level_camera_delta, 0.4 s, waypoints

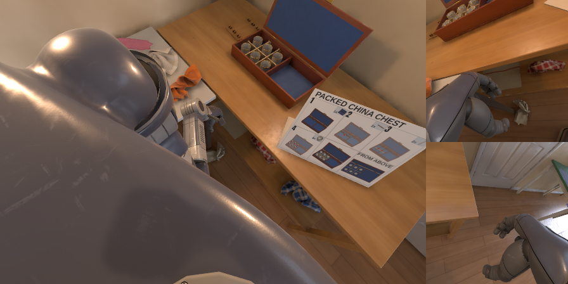R 513 602 -243, -17 99 2, 98 17 -12, 62, tips 15 8 124, 24 85 125, 6 85 125, -10 40 66, -21 39 60. L 10 713 374, 5 98 -18, -52 -13 -85, 47, tips 15 -16 124, 23 -78 126, 6 -78 125, -10 -40 66, -21 -39 59. Base. Head 44 68. Camera 1536, 0 93 37, 100 0 0

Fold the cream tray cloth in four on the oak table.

R499598500500500500501t500500500i500500500m500500500r500500500l500500500 L500598500t500500500i500500500m500500500r500500500l500500500
